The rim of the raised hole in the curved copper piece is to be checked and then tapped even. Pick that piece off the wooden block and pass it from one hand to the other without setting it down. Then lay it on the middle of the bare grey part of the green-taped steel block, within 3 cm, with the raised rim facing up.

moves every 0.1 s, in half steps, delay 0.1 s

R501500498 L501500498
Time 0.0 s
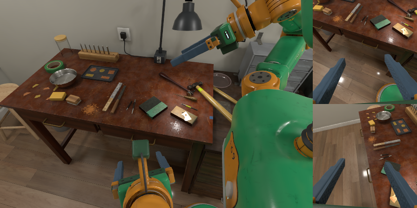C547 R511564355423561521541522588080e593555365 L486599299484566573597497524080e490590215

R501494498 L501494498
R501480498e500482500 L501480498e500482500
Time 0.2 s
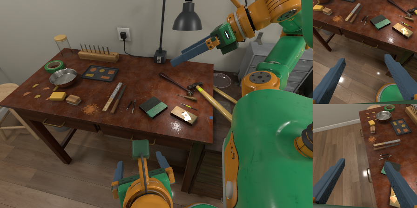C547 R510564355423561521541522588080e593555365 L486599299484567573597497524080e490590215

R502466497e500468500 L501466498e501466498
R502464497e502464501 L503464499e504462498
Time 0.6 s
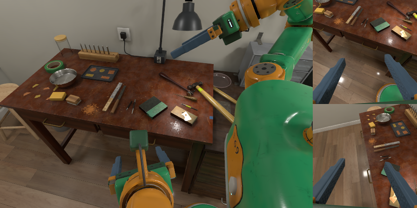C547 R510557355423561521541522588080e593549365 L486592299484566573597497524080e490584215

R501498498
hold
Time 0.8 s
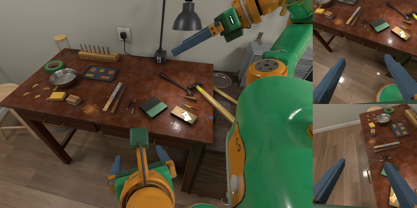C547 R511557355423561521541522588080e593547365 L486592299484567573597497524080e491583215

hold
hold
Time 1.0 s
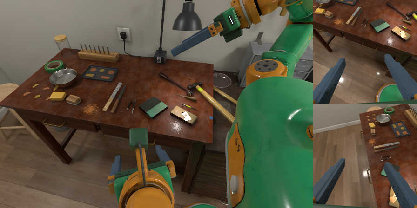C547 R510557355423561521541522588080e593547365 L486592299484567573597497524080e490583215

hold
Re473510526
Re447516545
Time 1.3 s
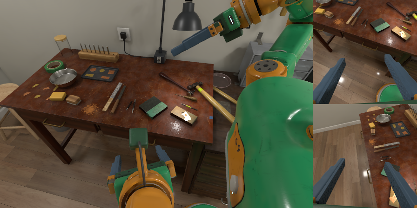C547 R510557355423561521541522588080e593547365 L486592299484567573597497524080e490583215

Re440516546
R500498500e442512538 L500500500
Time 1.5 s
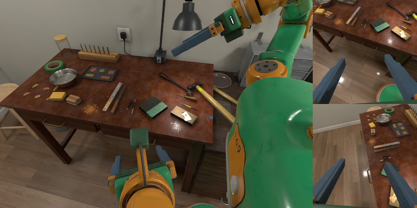C547 R511557355423561521541522588080e588549370 L486592299484566573597497524080e490583215

R501498498502500501500e448510529
Re458506519
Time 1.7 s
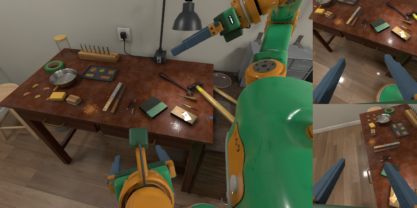C547 R510557355423561520541522588080e581551374 L486592299484567573597497524080e490583215

Re469504512
Re474502508
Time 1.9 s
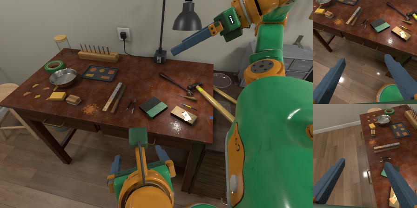C547 R510557355423560521541522589080e577552377 L486592299484567573597497524080e490583215

hold
Re486500503
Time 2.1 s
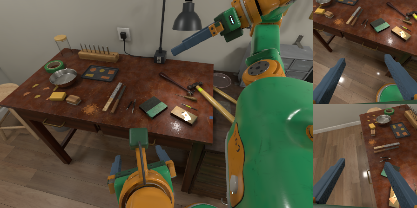C547 R511557355423560521541522589080e574552378 L486592299484567573597497524080e490583215

hold
Re485500502
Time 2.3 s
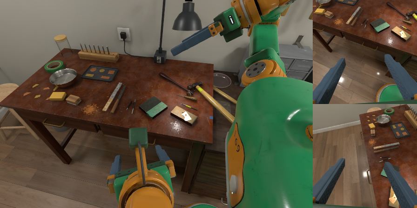C547 R510557355423560521541522588080e573552378 L486592299484567573597497524080e490583215

hold
R501500498
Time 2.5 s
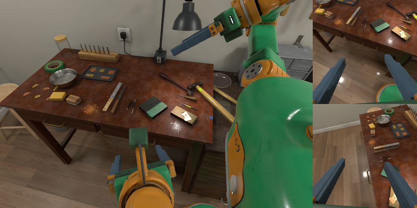C547 R511557355423560521541522588080e571552379 L486592299484567573597497524080e490583215

Re487500502
hold
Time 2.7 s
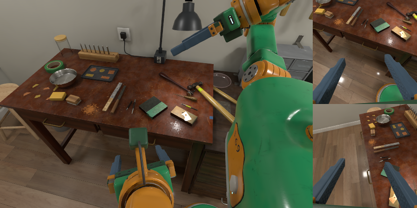C547 R510557355423561521541522588080e571552379 L486592299484567573597497524080e490583215

hold
R496510519
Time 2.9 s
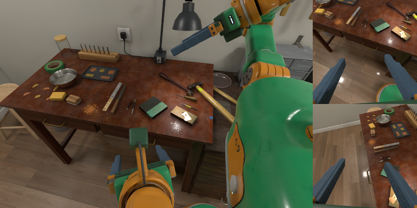C547 R511557355423561521541522588080e569553379 L486592299484567573597497524080e490583215

R490524540501502498500
R487540560502502497500e511568502
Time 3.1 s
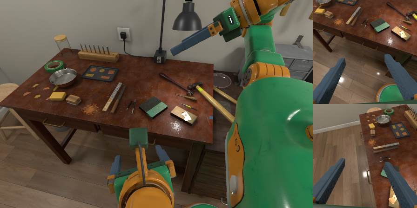C547 R510557357423561521541522588080e569555380 L486592299484566573597497524080e490583215

R486552571503504495500e520576493
R488570579503506490500
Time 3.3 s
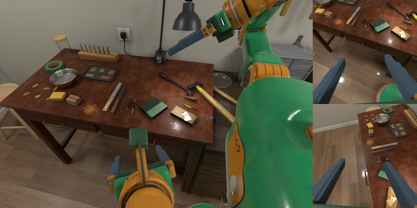C547 R508561362424561520541522588080e569561380 L486592299484567573597497524080e490583215

R492578572503506490500
R493582561505506491500
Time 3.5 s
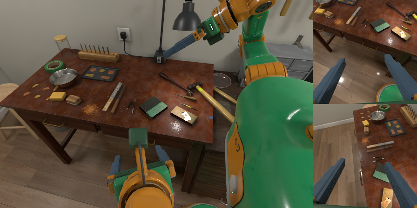C547 R507569371426564522544520588080e572571379 L486592299484567573597497524080e490583215

R496586554506508490500
R499590544504508489500
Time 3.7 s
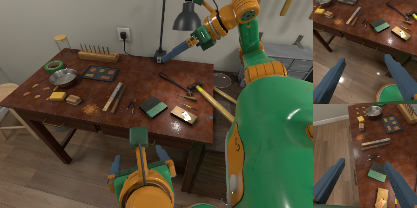C547 R506578378429566524546518587080e575579376 L486592299484567573597497524080e490583215

R504596535504508489500
R510600529503508490500
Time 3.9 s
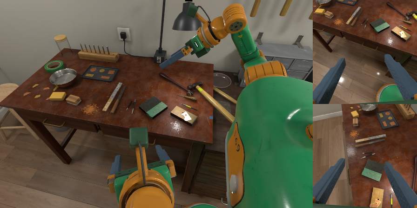C547 R505587384433569527549515586080e578585372 L486592299484567573597497524080e490583215

R514600523505508491500
R519600511507506492500
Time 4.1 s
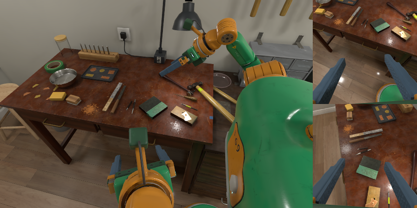C547 R506598387436571529552512585080e581591367 L486592299484567573597497524080e490583215

R524598503506506494500
R531596495505508496500
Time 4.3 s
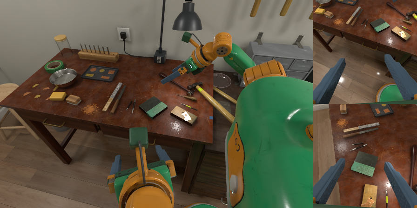C547 R508609389439572532554508584080e585596360 L486592299484567573597497524080e490583215

R536596487507508497500
R544590477507506497500
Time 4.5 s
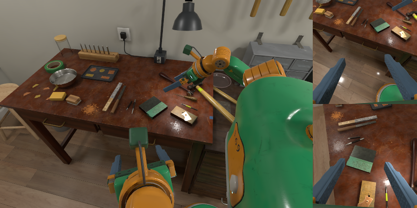C547 R511620389441572535556506582080e589600352 L486592299484567573597497524080e490583215

R551582470505504499500
R555572463505504499500e525496384
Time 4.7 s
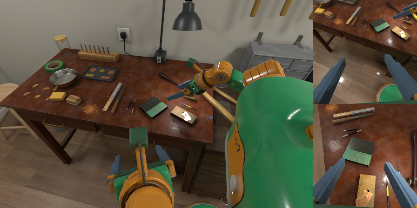C547 R516630387442572539558503581080e593602341 L486592299484567573597497524080e490583215

R558562458505504499500e508494379
R555550459e500486395
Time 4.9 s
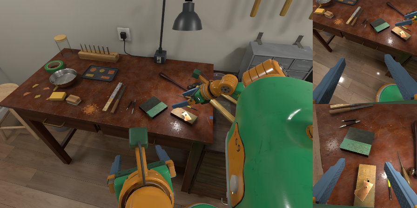C547 R521638383443571541559501581080e596601328 L486592299484567573597497524080e490583215

R549536462500502500500e506474424
R540524468e512470453
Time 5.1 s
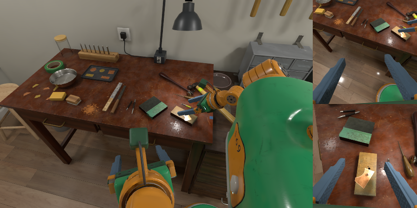C547 R527644379443570543560500580080e596600316 L486592299484567573597497524080e490583215

R531516476e513472475
R516508489
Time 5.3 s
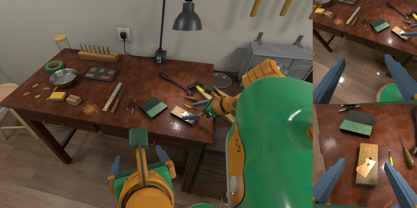C547 R532646375443570543561500580080e597596310 L486592299484567573597497524080e490583215

R505504496
hold
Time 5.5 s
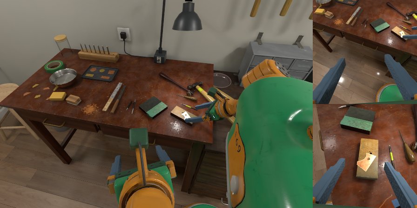C547 R534647374443570543560500580080e598594309 L486591299484566573597497524080e490583215

hold
R507514504498502499488
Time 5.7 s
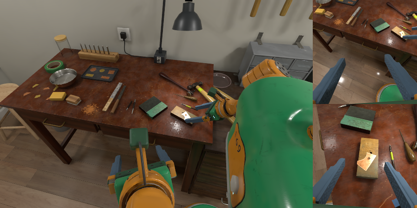C547 R534648373443570543560500580080e598594309 L486592299484566573597497524080e490583215

R514528508498504499500
R512534507
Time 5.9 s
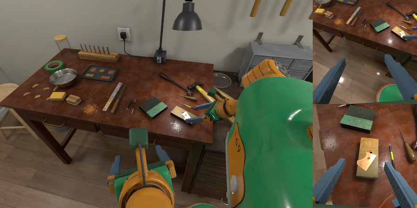C547 R534649374444571543561500579080e598594309 L486592299484566573597497524080e490583215

R508534502
R503530499
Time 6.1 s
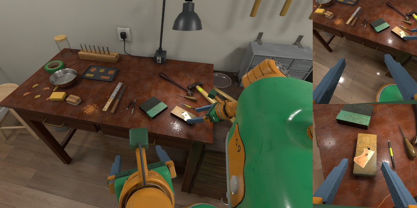C547 R536652375444571543562500579068e598595310 L486592299484566573597497524080e490583215

R501526498
R501522498
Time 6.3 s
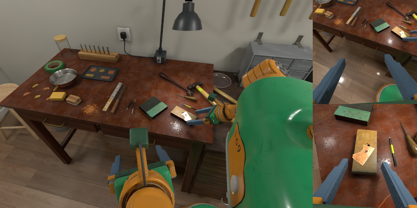C547 R536656375444571543562500579068e598596311 L486592299484567573597497524080e490583215

R502516501
R502508501
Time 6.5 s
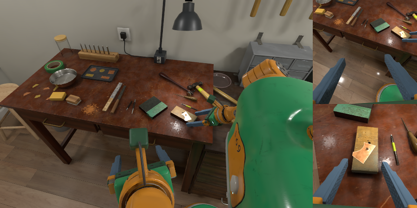C547 R536658375444571543562500579068e597596311 L486592299484567573597497524080e490583215

hold
hold
